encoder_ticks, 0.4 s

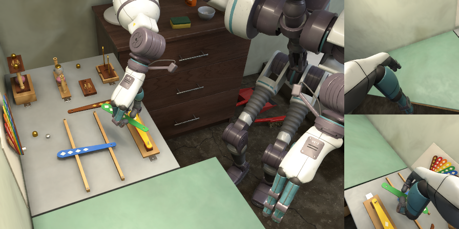R joints -14 126 47 119 69 -55 70, 737 -248 123, 0 -3 -100, 100 0 0, 5, tips 24 40 133, 26 76 135, 9 55 82. L joints 110 52 -47 109 62 -97 43, 772 273 251, 0 0 -100, -100 0 0, 119, tips 22 14 152, 30 -130 154, 6 -130 154. Torso joints 290. Base. Camera 1324 327 920, -60 -41 -68, -60 80 5
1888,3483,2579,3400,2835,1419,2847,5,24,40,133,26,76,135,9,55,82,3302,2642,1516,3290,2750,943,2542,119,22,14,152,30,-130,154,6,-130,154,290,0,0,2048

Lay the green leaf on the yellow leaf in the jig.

1848,3534,2555,3468,2749,1253,3215,0,25,44,132,27,74,134,9,55,83,3303,2642,1516,3291,2749,943,2542,119,22,14,152,30,-130,154,6,-130,154,290,0,0,2048
